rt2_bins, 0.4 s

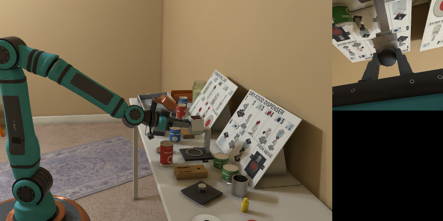R 622 -362 152, 91 -38 -18, 39 92 0, 34. Camera -195 -1412 644, 54 78 -31, 83 -56 3

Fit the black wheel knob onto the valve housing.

0 125 129 129 128 128 128 255
